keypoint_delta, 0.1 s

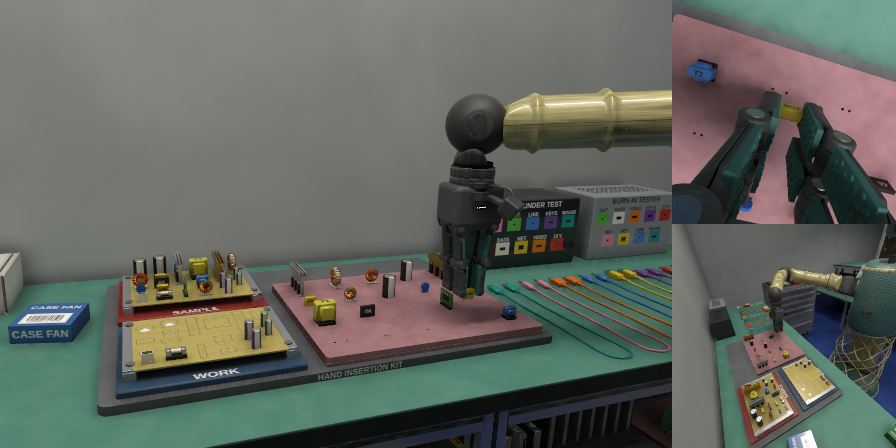R 199 268 786, 0 100 0, -94 0 -35, 17. Camera 359, 1 23 97, 100 -3 0

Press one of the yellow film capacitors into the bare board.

R460487488493501496512501503
